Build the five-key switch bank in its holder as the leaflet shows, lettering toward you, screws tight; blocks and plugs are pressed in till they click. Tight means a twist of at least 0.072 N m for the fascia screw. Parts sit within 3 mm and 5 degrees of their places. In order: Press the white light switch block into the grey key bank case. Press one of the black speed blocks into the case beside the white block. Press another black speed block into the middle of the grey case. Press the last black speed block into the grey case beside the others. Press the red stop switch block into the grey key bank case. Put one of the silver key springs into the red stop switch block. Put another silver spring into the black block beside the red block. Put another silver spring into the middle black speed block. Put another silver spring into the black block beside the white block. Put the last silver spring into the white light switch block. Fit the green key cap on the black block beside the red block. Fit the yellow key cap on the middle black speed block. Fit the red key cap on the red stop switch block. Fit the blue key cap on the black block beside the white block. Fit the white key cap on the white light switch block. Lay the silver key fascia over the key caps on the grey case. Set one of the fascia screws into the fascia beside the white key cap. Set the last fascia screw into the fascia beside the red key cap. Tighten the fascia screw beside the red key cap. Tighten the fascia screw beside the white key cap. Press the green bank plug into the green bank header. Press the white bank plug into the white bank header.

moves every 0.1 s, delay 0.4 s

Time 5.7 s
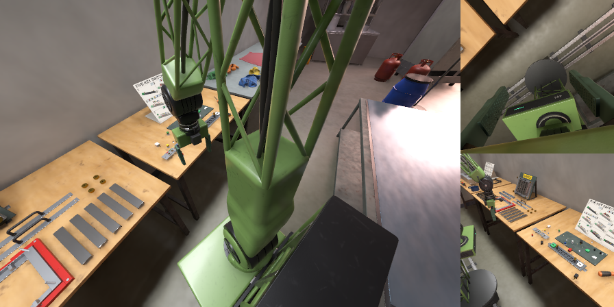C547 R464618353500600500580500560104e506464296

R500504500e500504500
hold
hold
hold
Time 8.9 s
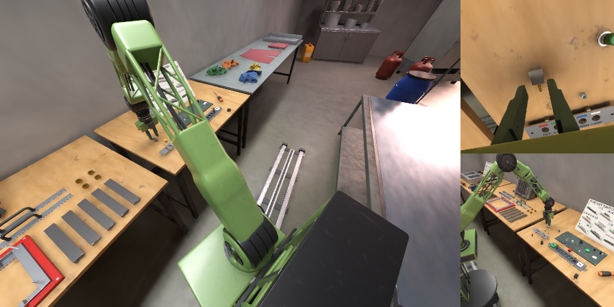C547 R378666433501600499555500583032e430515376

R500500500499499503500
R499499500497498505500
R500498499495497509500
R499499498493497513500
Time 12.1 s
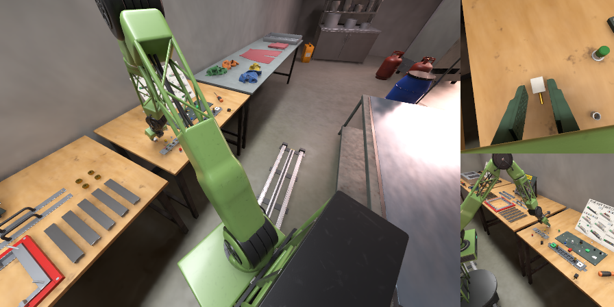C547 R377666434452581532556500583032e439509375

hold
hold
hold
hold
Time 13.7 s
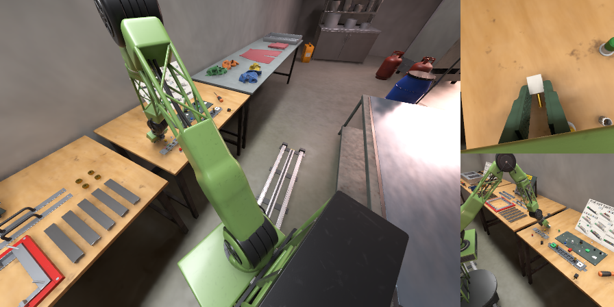C547 R377672434452582532556500583021e436513379

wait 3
R500497499499501502500
R499493497497502505500
R497488493493503512500
R495487489489504517500
R495487486484504519500
R494488485481503519500
R495490485479502517500
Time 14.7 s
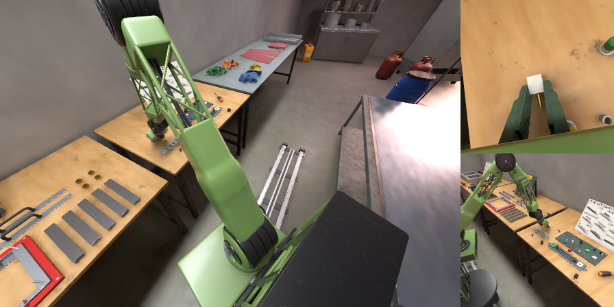C547 R377670434450581531557503582021e437512379

R495491485477500515500
R496492485475499511500
R496493485473497507500
R496493486473497503500
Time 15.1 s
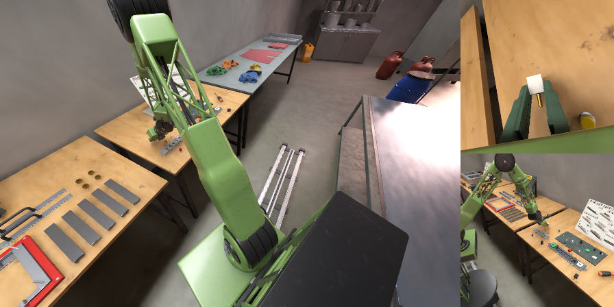C547 R374665428432571519557534575021e442512382

R497494487473497500500
R497494486473496496500
R498495487474496493500
R498495487476497489500
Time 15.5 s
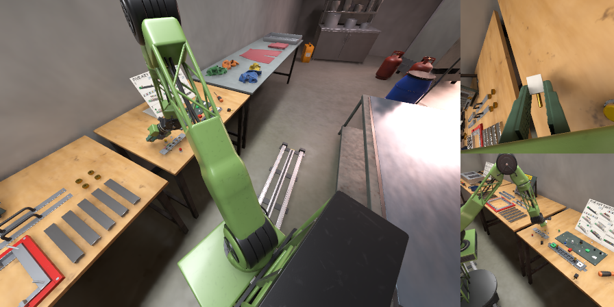C547 R372661422422562496549566557021e446515388

R499495488477497486500
R499495488479497484500
R499496489480498481500
R498496488481498478500
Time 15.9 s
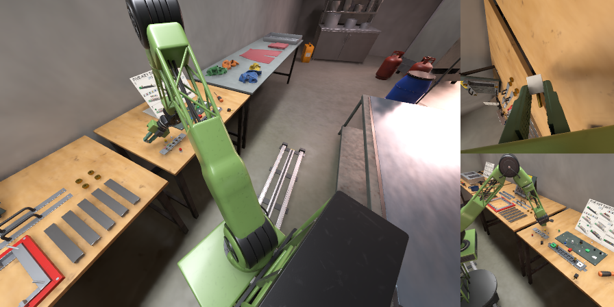C547 R371659416425559469551581530021e446518392

R499496489484499475500
R500496489486500472500
R500495489488501470500
R499497489490501469500
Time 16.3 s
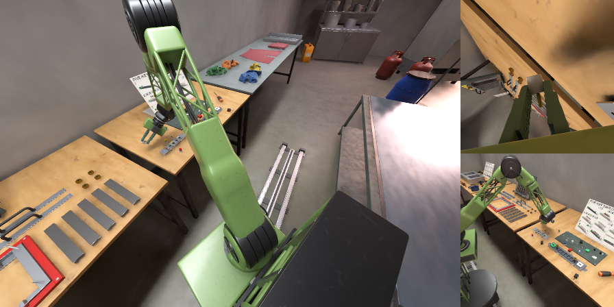C547 R371656411441561447569572507021e443520392

R500495489493502468500
R500495490495502468500
R500496492497502474500
R499499495498502481500
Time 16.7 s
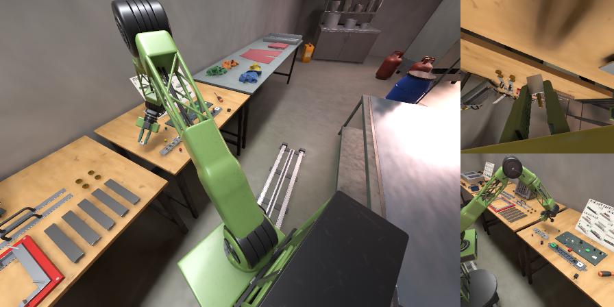C547 R371655406470567432594535493021e433524389

R500499496499501490500
hold
R501499500500500499500
hold
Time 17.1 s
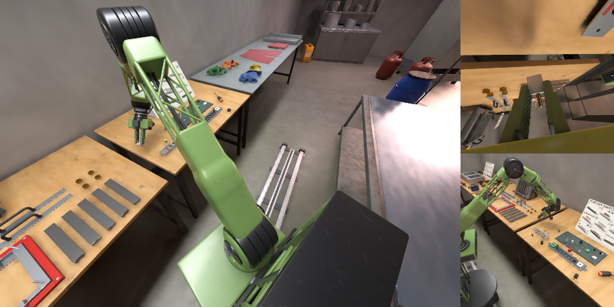C547 R371653402495570428599497490021e427526386

hold
hold
B502496496
B505486487
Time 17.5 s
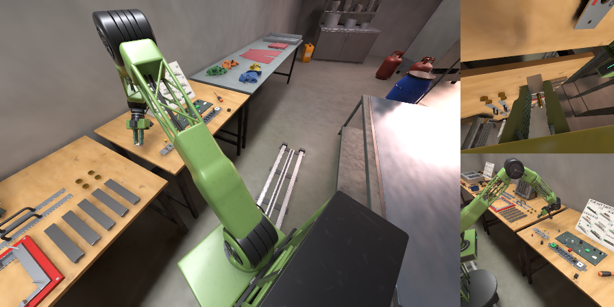C547 R371653402501569428599487489021e425527386

R500500501 B509473474
B514462463
B518453454
B522446447
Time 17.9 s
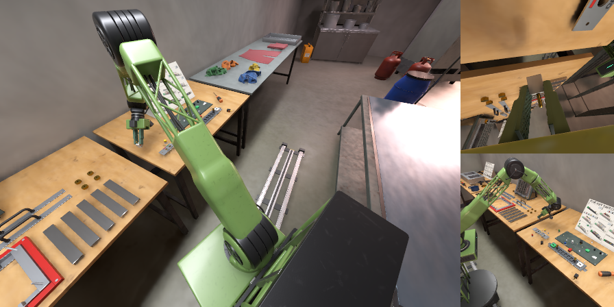C547 R371653402501569428599487489021e424527385

B526443443
B529443442
B531447444
B530453449
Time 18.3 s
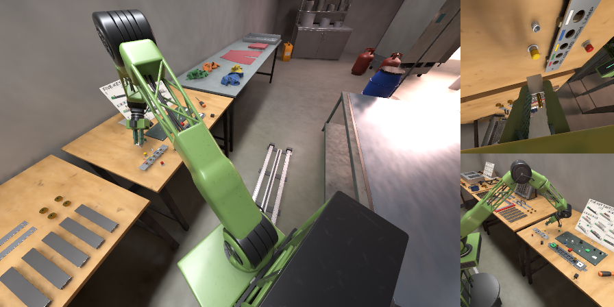C547 R371653402501569428599487489021e421527381

R499501499500500500500 B526460456
R500499499 B522470466
B516481477
B507492489
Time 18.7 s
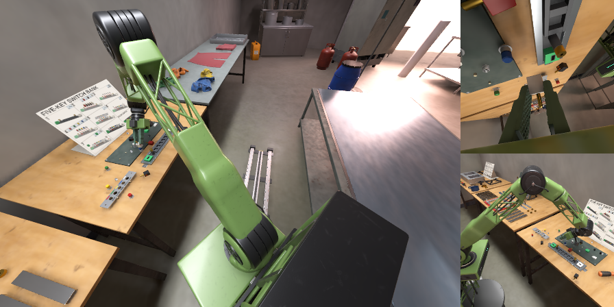C547 R371653402501569428599487489021e422527381

hold
hold
hold
hold
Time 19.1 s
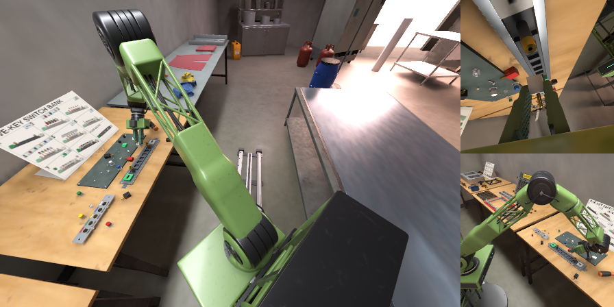C547 R371653401501569427599487489021e424527385

hold
R501505501
R503512503
R504519505500501500500
R505522506
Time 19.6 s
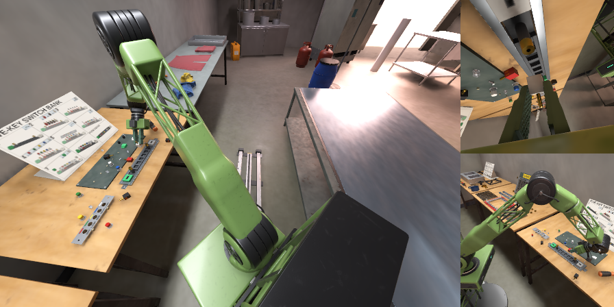C547 R371653402501569428599487489021e425527386

R504520505500501500500
R502514503
R501506501
hold
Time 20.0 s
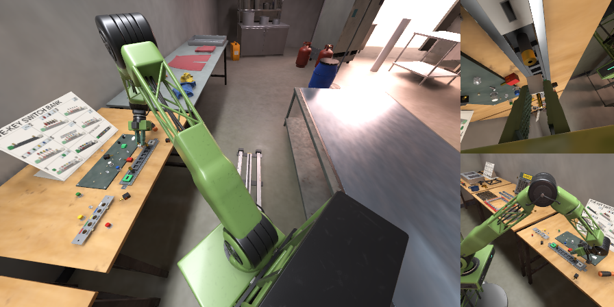C547 R372657403501569428598487488021e424530388

hold
hold
hold
hold
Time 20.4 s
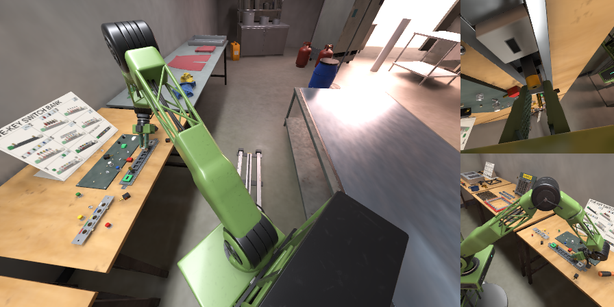C547 R373663404500569428598487487021e423533391

hold
R500501499
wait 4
R499502498
R499503497
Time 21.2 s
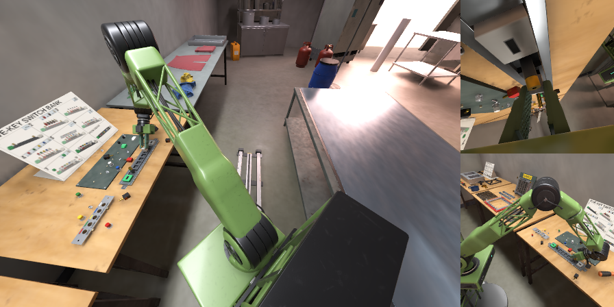C547 R373663404500569428598487487021e423533391

R499503498
R499501499
R498500499
R498500499498500501500
R499501500496500504500
R500502501494500506500
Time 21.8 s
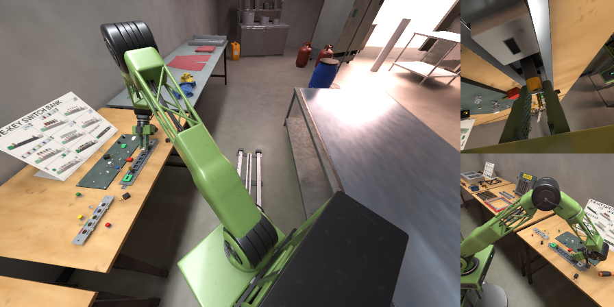C547 R373664403500569428598487487021e423534391

R501503501494501507500
R501504501494500507500
R502506501495500506500
R502508501496500504500
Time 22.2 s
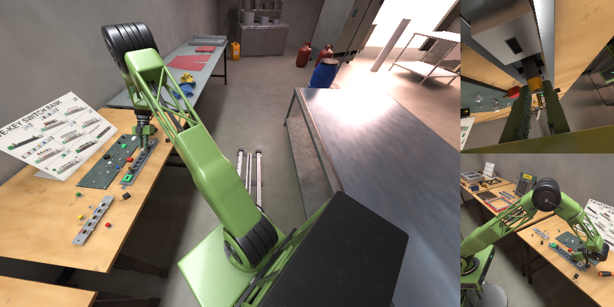C547 R372664403498567426599489488021e422535392

R502509500
R501512499
R501514498
R499501501500500500500
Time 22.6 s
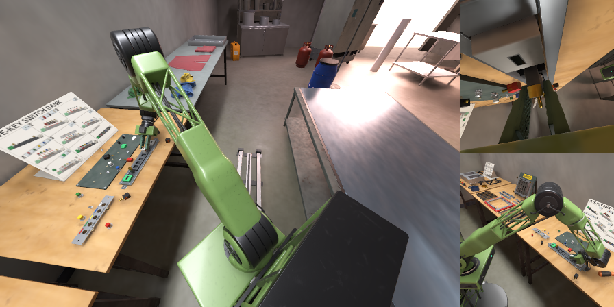C547 R372665403491558419599499488021e424539397

hold
hold
hold
hold
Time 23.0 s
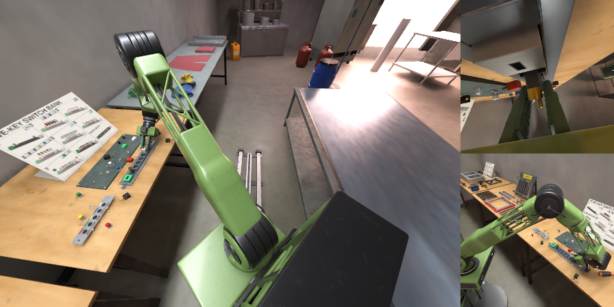C547 R372665404489556418599501488021e424540398

hold
R500499499
hold
R500497500
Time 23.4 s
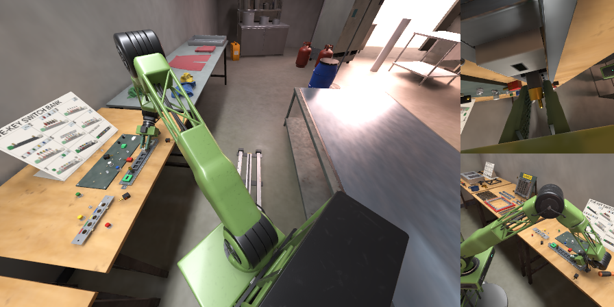C547 R372665404489556418599501488021e424540398

R501497501
R501497500
R500498500
hold
hold
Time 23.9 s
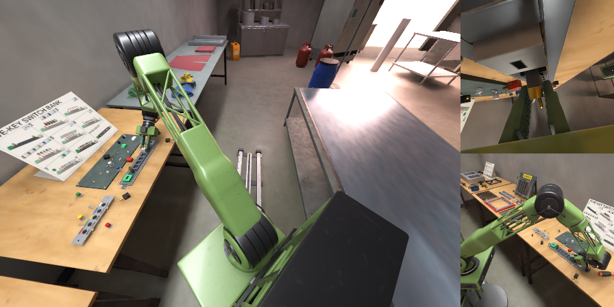C547 R372664403489556418599501488021e425539398

hold
R500500500503500498500
R501501499508500494500
R501502499512500490500
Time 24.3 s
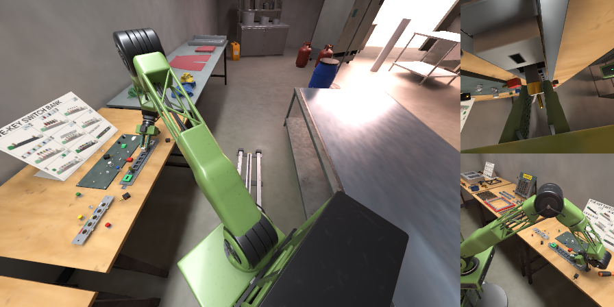C547 R372663403489556418599501488021e425539397

R501503500513500489500
R500503501510500491500
R500504500
hold
R500502500500500499500
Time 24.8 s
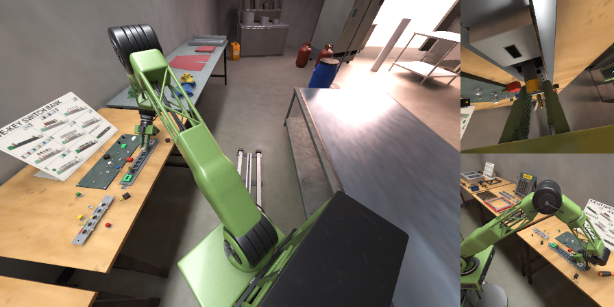C547 R372664403494564423599494488021e424535394

R499501499
R498501498
R498501498499500502500
R499501499497500504500
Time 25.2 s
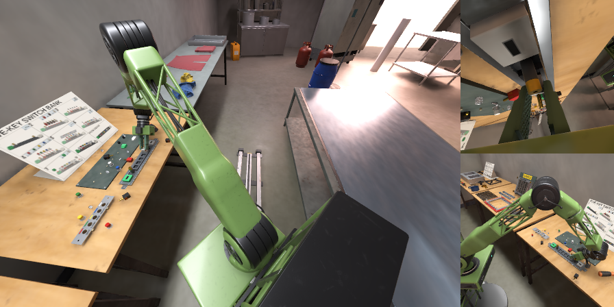C547 R373665403500571429598487487021e423533390

R499502500494500507500
R500503500492500508500
R500503501492500508500
R500504501494500506500
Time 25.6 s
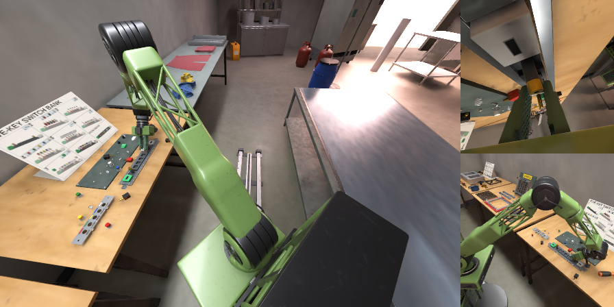C547 R372665403500571429598487487021e422533390

R500504501496501505500
R500505500
R500506499499500501500
R500507498
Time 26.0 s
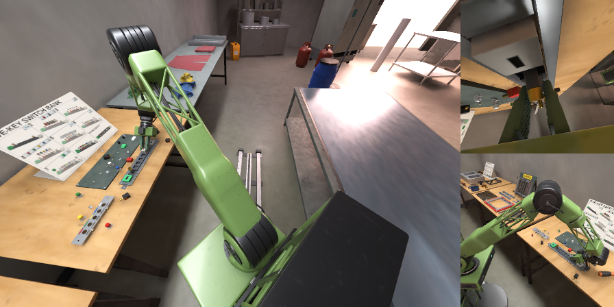C547 R372666403493562422599497488021e424538396

R500508498
R500507498
R500505499
R500503500
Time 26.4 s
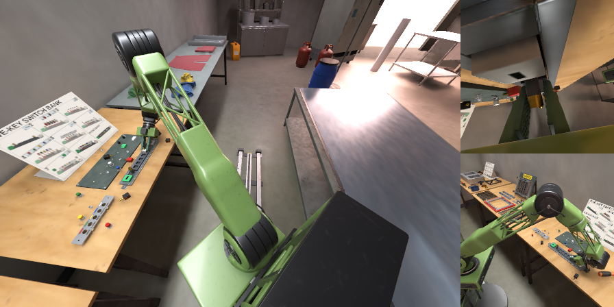C547 R372667403490559420599500488021e424540397

R500502500
hold
hold
R500500500500500500500
hold
hold
hold
R500500500500500500511
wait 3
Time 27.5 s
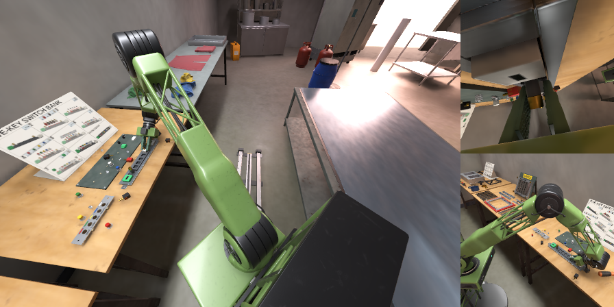C547 R372667403490559420599500487021e424539397

hold
R499497499
R500491500501501500500
R504481505501507500500
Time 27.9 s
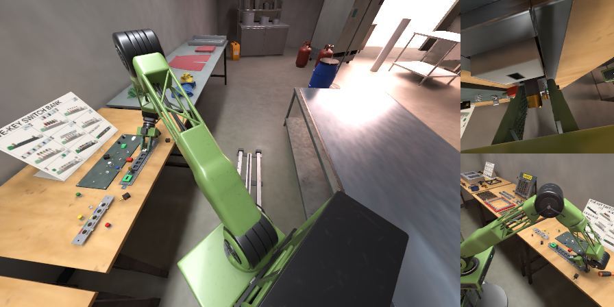C547 R373667403490559420599500487032e424539397

R509476511500515500500
R516481520500525500500
R520490526500533500500
R523499531500538501500
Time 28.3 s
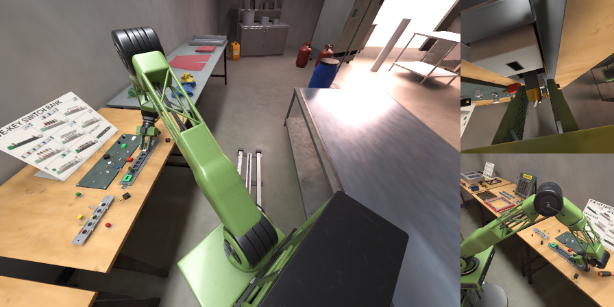C547 R373664403489560421599500486032e425538397

R524505532500539501500
R525508533500540500500
R525509532500540500500
R524508531500537500500
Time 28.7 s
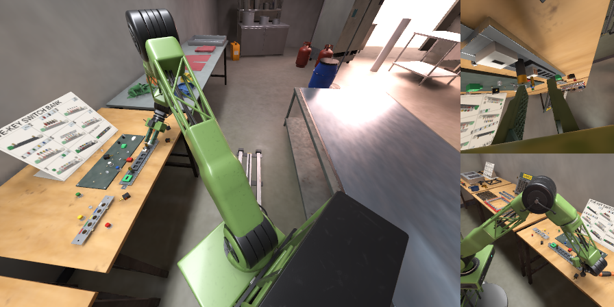C547 R379658412459559431586500449032e439528398

R523508529500534500500
R518507522500526500500
R512504514501517500500
R505502507501509499500
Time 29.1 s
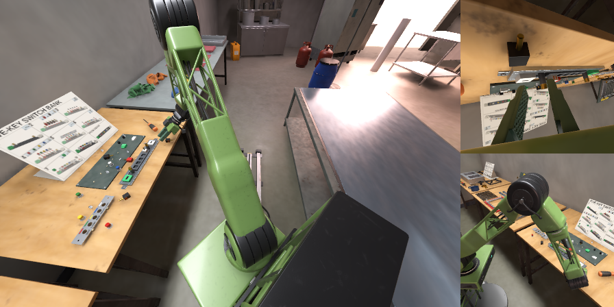C547 R390661426427559465543500410032e457521401

hold
hold
hold
R500500501
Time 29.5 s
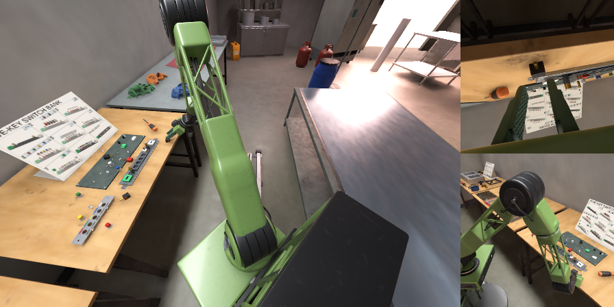C547 R397663434420559491510500401032e464518401

hold
R500500501
R499500501
hold
hold
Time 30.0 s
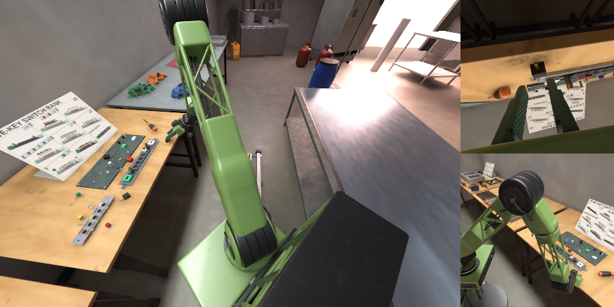C547 R397663435420559492510500401032e464518401

hold
R500500498500501501500
R500500496500502501500
R500500494500502500500
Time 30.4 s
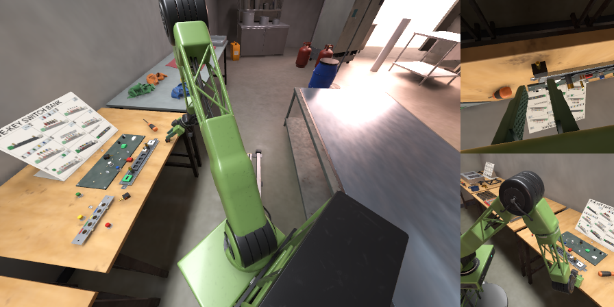C547 R397663435420559492510500401032e464518401

R500500495
R500500497500501500500
hold
hold
hold
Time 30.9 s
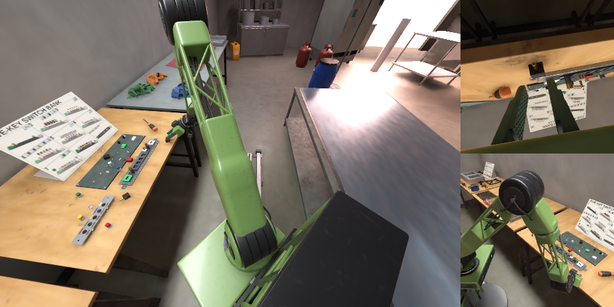C547 R397663433419559494508500400032e464517400

R500504500
R500508500
R500514500
R500515499
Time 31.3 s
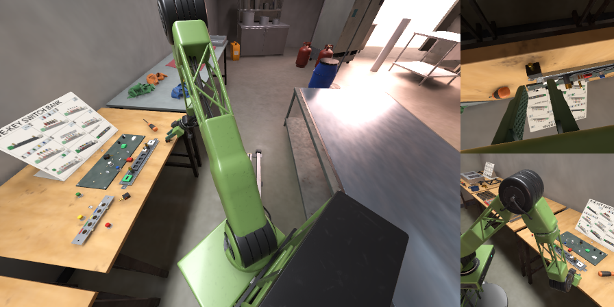C547 R397663433419559494507500400032e463517400

R500513500
R500508500
hold
hold
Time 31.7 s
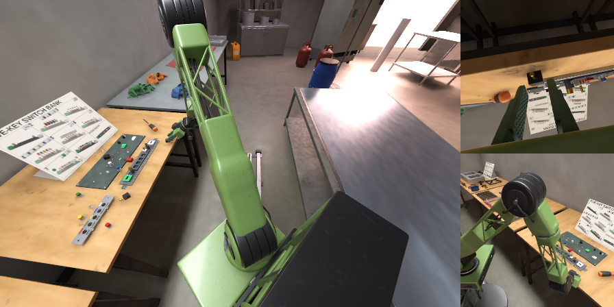C547 R397667433419559494507500400032e462520402

R500500500
hold
hold
hold
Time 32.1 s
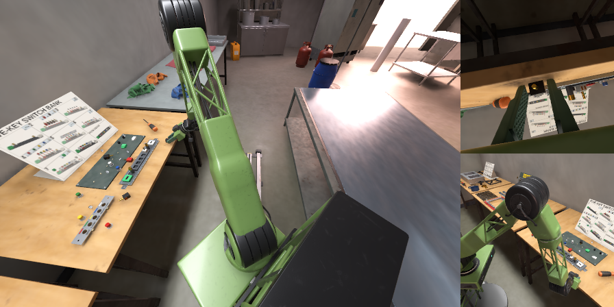C547 R397670433419559494507500400032e461523405

hold
R500500499
hold
hold
hold
R500500500500500500480
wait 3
